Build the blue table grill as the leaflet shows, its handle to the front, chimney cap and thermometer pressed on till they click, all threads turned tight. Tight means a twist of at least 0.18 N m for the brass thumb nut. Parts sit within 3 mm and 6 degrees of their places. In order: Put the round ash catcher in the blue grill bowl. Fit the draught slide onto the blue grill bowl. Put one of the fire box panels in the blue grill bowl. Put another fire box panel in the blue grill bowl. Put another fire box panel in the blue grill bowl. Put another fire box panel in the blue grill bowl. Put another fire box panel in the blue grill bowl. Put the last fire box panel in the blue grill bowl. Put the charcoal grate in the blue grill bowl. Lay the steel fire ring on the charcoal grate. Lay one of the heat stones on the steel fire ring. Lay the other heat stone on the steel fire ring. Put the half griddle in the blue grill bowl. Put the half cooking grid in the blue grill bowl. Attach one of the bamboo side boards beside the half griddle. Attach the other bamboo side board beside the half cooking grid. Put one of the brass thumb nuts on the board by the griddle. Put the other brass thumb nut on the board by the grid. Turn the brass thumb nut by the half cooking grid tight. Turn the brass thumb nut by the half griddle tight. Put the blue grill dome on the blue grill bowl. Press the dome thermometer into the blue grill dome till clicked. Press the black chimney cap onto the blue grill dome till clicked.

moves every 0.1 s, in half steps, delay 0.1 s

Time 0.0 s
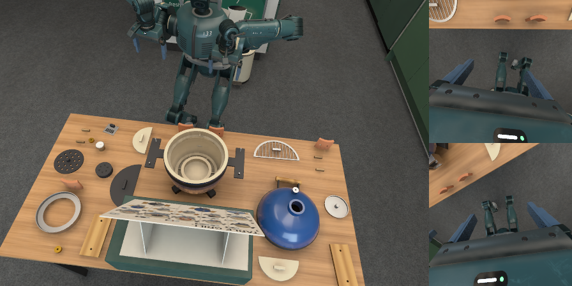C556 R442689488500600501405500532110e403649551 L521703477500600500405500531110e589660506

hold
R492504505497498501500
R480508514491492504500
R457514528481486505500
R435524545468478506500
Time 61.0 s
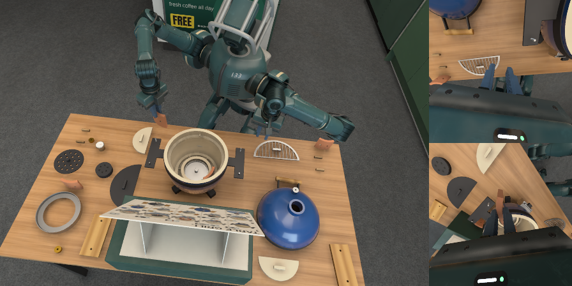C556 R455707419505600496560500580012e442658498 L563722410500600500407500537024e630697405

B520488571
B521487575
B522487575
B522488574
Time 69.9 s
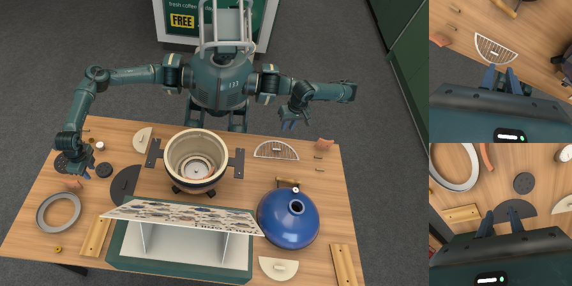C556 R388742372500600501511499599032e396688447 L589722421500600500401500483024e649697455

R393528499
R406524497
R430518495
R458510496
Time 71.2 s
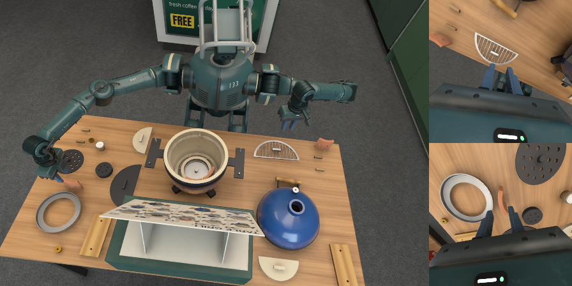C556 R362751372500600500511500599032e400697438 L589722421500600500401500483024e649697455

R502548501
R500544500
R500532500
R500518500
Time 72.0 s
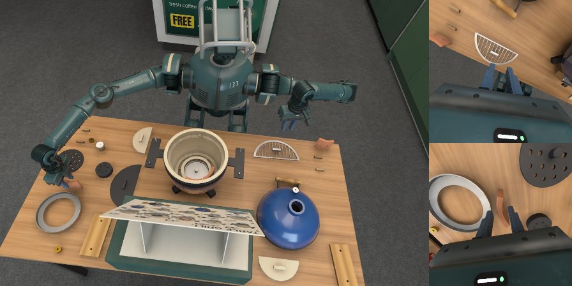C556 R363764373500600500512500599032e398702439 L589722421500600500401500483024e649697455

hold
hold
hold
hold
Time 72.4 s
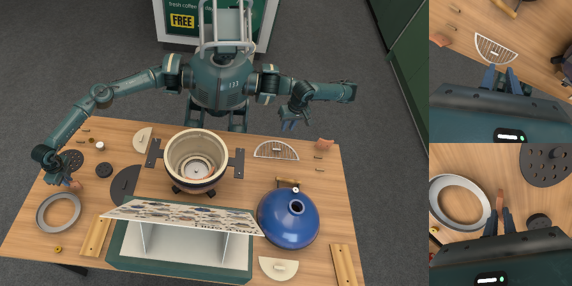C556 R363764373500600500512500599013e398702439 L589722421500600500401500483024e649697455

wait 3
R500494500
R500488500
R502478501
R506468501
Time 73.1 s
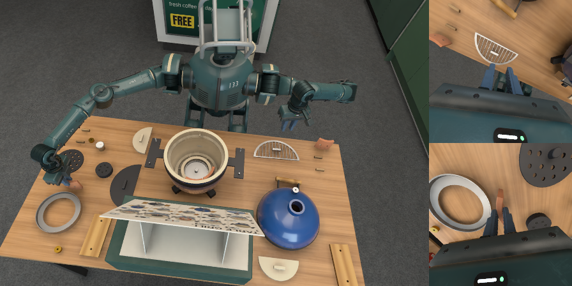C556 R363763373500600500512500599012e398702439 L589722421500600500401500483024e649697455

R520456502501504498500
R538448502501510498500
R563442508500516500500
R584440511499522497500e482458545
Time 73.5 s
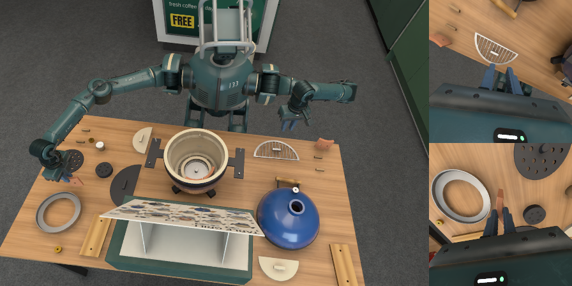C556 R367754373501600500515500599012e397697442 L589722421500600500401500483024e649697455

R595440513499524497500e489460538
R600442512499526497500
R603442511499526497500
R602440510500526496500
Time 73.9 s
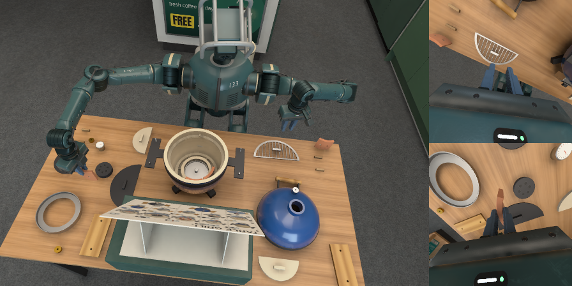C556 R387741375501600499533501594012e394689451 L589722421500600500401500483024e649697455

R603440511502526497500
R600442512501526498500e514464499
R600442512499526497500e518462497
R600442512499526497500e521464492
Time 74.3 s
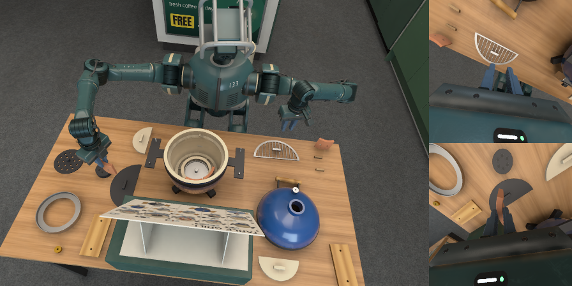C556 R409728377502600499551500586012e396682452 L589722421500600500401500483024e649697455

R602444510499528497500e526462488
R602446510499528497500e532458486
R603452511499526497500
R605458512499526497500
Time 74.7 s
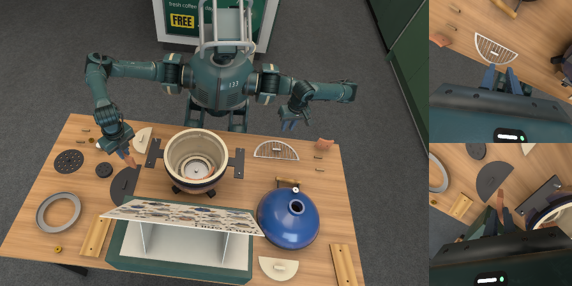C556 R432716379503600497567500574012e402674450 L589722421500600500401500483024e649697455

R603468511499528497500
R603474511499528497500
R599484511498526499500e548462482
R593494509498524499500e547464484
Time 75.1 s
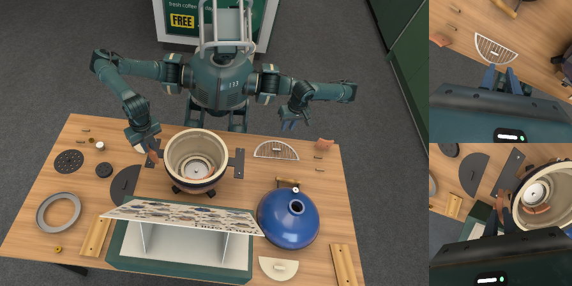C556 R455708382504600496581500559012e410666445 L589722421500600500401500483024e649697455

R579516508499522497500e538480483
R564538506499516497500
R542564504500510500500
R524582503500506500500
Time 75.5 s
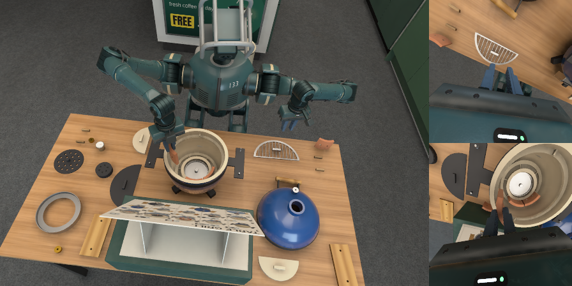C556 R473712383504600494589500545012e419661441 L589722421500600500401500483024e649697455

R509590501
R503590499
R500580500e496520484
R500566500e498514487
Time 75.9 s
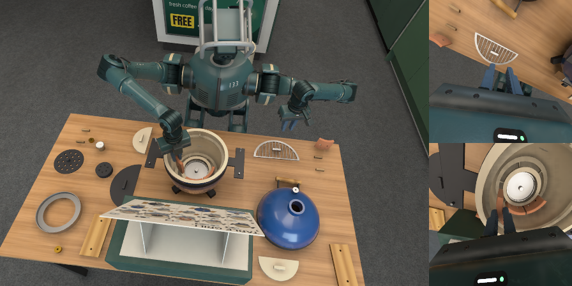C556 R476733384503600494591500543012e418667436 L589722421500600500401500483024e649697455

R500544500
R500526500500502500500
R500510500
hold
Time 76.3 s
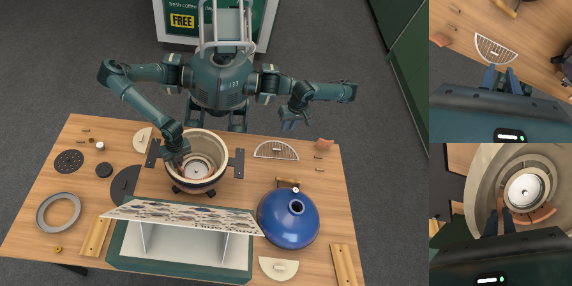C556 R476742384503600494591500542012e418669434 L589722421500600500401500483024e649697455

hold
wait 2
R500502500
R503506499499500502500
R503508499
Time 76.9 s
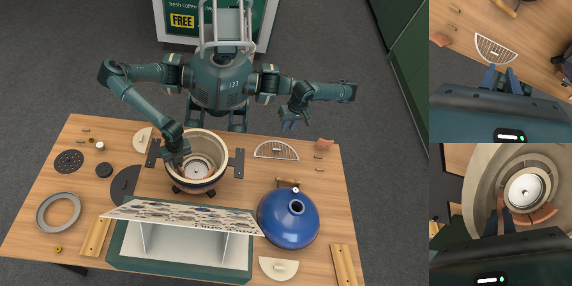C556 R476743384503600494591500542012e418669434 L589722421500600500401500483024e649697455

R504510498498500503500
R504510498
R503508499
R500508500
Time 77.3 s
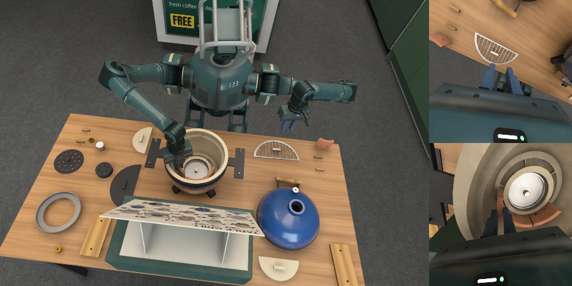C556 R477745383501600493591502542012e420669433 L589722421500600500401500483024e649697455

R500510500
R500508500
R503508502
R505508503
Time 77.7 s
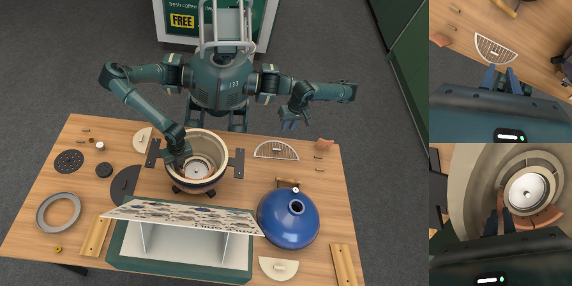C556 R477747383501600493591502542012e420670432 L589722421500600500401500483024e649697455

R503506502
R499504502
R499504502
R499504502
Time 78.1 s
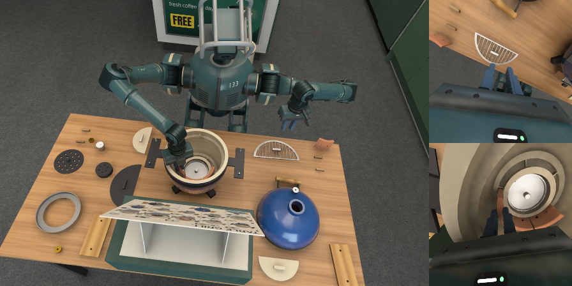C556 R477749384501600493591502542012e420670432 L589722421500600500401500483024e649697455

R499504502
R499504502
R500504500502502501500
R501504498506502501500
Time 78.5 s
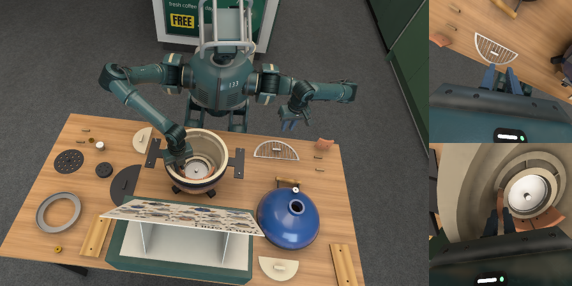C556 R477750384501600493591502541012e420670431 L589722421500600500401500483024e649697455

R502502497506500501500
R502502497505498503500
R502502497505500503500
R502502497505500503500
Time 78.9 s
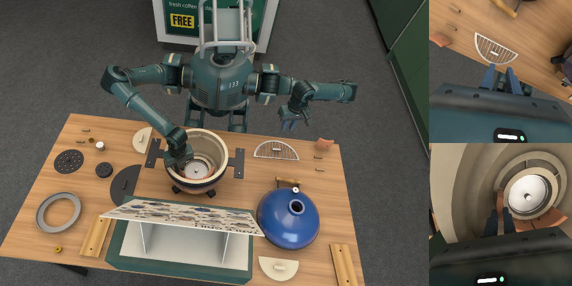C556 R478751383499600498591502541012e422671429 L589722421500600500401500483024e649697455

hold
hold
R500500500500500500512
hold
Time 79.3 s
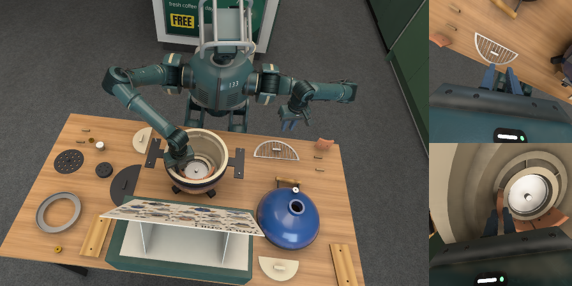C556 R478751383498600499591502542013e423672428 L589722421500600500401500483024e649697455

hold
hold
hold
hold
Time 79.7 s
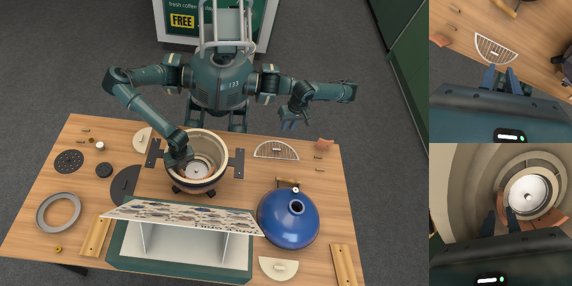C556 R478751383498600499591502542024e423672428 L589722421500600500401500483024e649697455

hold
R498492499
R498482499
R500470500
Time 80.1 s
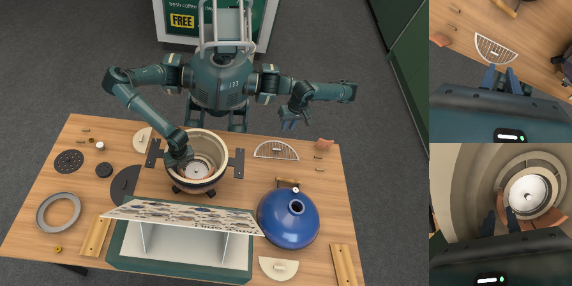C556 R478749383498600499591502542024e423671428 L589722421500600500401500483024e649697455

R500458500
R500440500e501476517
R501428498e505470519
R510424495498504499500
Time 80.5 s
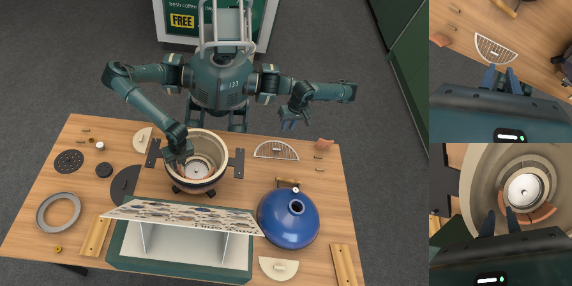C556 R478738383498600499591502542024e423668431 L589722421500600500401500483024e649697455

R525428485497508498540
R547448468493514496540
R568466452487522494540
R582484445484526495540
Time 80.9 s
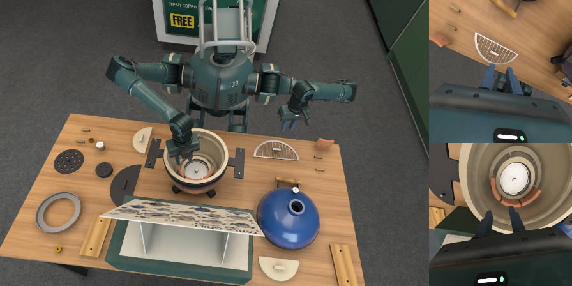C556 R485725377500600495594502533040e428663432 L589722421500600500401500483024e649697455

R588494439484528495540
R589498437484528495536e589500472
R586500440484528495500e591502478
R584504438481528496500
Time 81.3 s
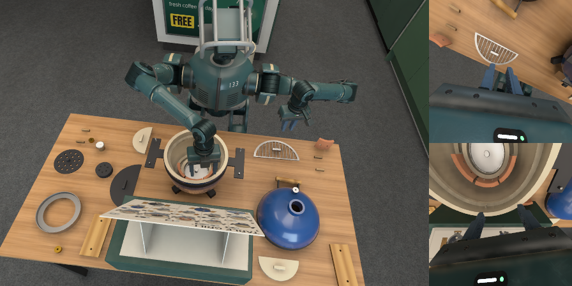C556 R507723363501598481600501510080e451662424 L589722421500600500401500483024e649697455

R583512440483526497500
R579528443485526498500
R570542446484524500500
R555562459486518501500e563554477
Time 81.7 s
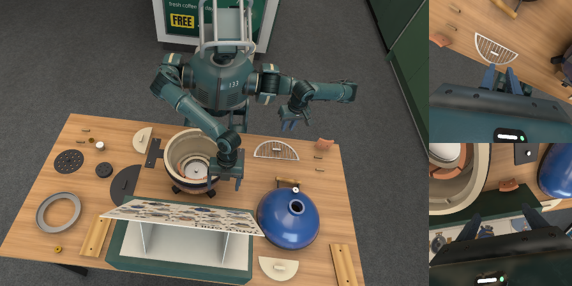C556 R522727351498596471600500492089e467667420 L589722421500600500401500483024e649697455

R535576472491512499500e535560472
R517580484496506500500e510554476
R507576492
R502556497
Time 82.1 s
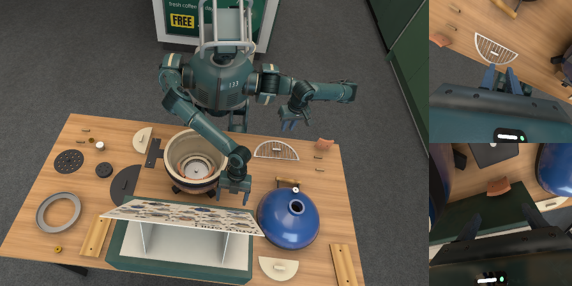C556 R529743346495594466599500484089e477679415 L589722421500600500401500483024e649697455

R500536500
R499516502
hold
hold
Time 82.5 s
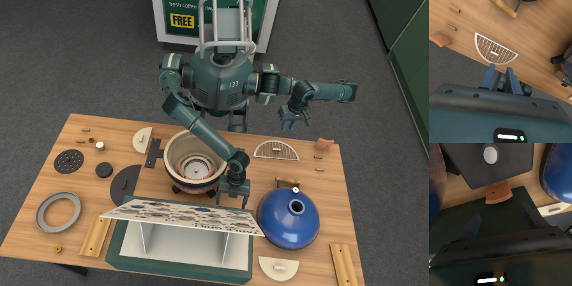C556 R529750346495594466599500485089e477683413 L589722421500600500401500483024e649697455

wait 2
R498510499500498500500
R499522497500496500500
R499538497500494500500e492524490
R498548499500492500500e488534486
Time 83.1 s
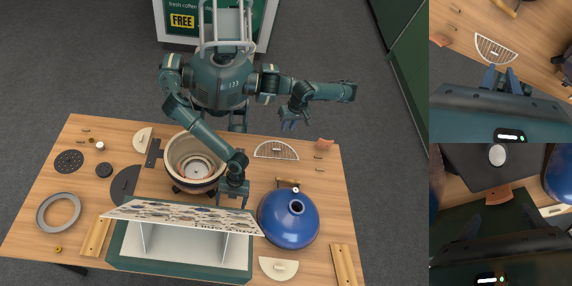C556 R529752346495594466599500486089e476684413 L589722421500600500401500483024e649697455

R498550499e491534488
R498544499e498526492
R500530500e502514497
R500518500
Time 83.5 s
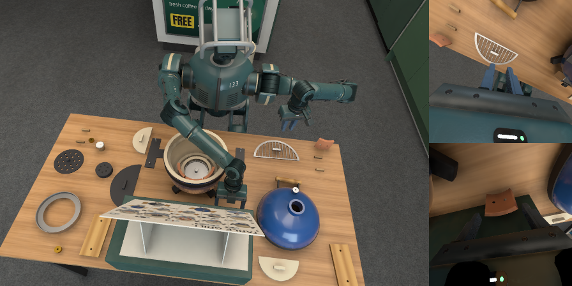C556 R529763346496594466599500490089e475691410 L589722421500600500401500483024e649697455

R500510500
hold
hold
R500500500500500500460
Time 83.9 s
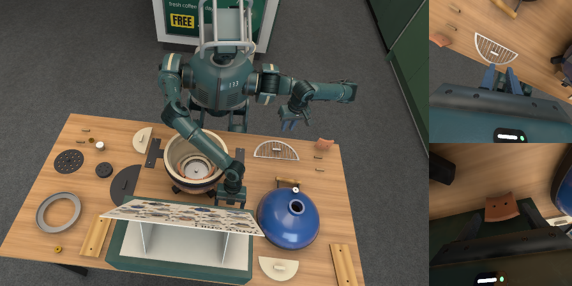C556 R529765346497594466599500490089e475692410 L589722421500600500401500483024e649697455

R500500500500500500460
R500500500500500500460
R500500500500500500460
R500500500500500500490
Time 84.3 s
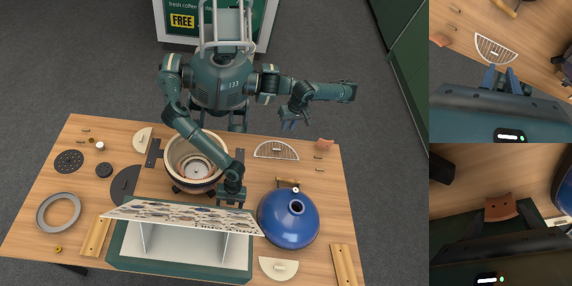C556 R529765346497594466599500490075e475692410 L589722421500600500401500483024e649697455

R500500500500500500490
R500500500500500500490
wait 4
R500494500
R500488500
R500476500
R500464500
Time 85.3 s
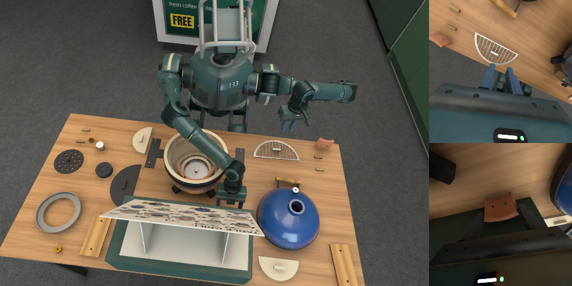C556 R529764346497594466599500490074e475691410 L589722421500600500401500483024e649697455

R500444500
R500424500
R500406500
R498394499
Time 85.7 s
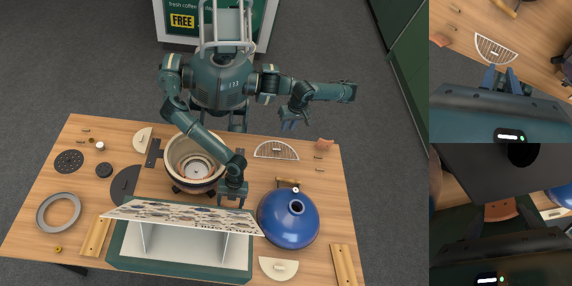C556 R529752346497594466599500490074e474686412 L589722421500600500401500483024e649697455

R500386500500498500500
R499390502500496500500
R497402510500488500500
R492420516500476500500
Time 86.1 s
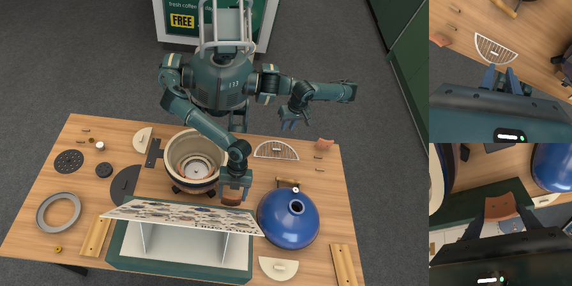C556 R529728346497594466600500491074e475677416 L589722421500600500401500483024e649697455

R487440525500458500500
R486462536500444500500
R481474542499434497500
R481478547501432498500
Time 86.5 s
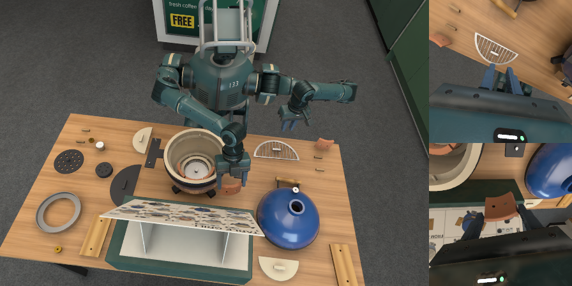C556 R526714353510594467596500527074e460670418 L589722421500600500401500483024e649697455

R481482547501432498500e431498505
R481484547500430500500
R478486548500430500500
R478492548502432501500
